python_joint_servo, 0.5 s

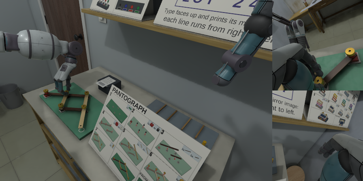R joints 148 38 -81 117 -92 115 -78, 591 -99 521, 0 -1 -100, 87 -50 0, 119, tips 21 -14 152, 30 130 154, 6 130 155. L joints 103 92 -91 89 113 -104 -142, 414 691 69, 0 1 -100, 76 65 0, 17, tips 21 -39 153, 33 -76 155, 9 -76 154. Torso joints 435. Base. Camera 334 -136 609, 48 66 -58, 83 -56 6
right.servo_j([2.592, 0.666, -1.410, 2.036, -1.601, 2.012, -1.362])
right.gripper.move(0.119)
right.move_thumb(0.021, -0.014, 0.152)
right.move_index(0.030, 0.130, 0.154)
right.move_middle(0.006, 0.130, 0.155)
left.servo_j([1.792, 1.603, -1.587, 1.550, 1.971, -1.815, -2.487])
left.gripper.move(0.017)
left.move_thumb(0.021, -0.039, 0.153)
left.move_index(0.033, -0.076, 0.155)
left.move_middle(0.009, -0.076, 0.154)
torso.move(0.435)
base.move(0.000, 0.000, 0.000)

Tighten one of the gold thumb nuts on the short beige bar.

left.servo_j([1.852, 1.723, -1.676, 1.539, 2.233, -1.488, -1.958])
left.gripper.move(0.020)
left.move_thumb(0.022, -0.037, 0.153)
left.move_index(0.034, -0.078, 0.154)
left.move_middle(0.009, -0.078, 0.155)
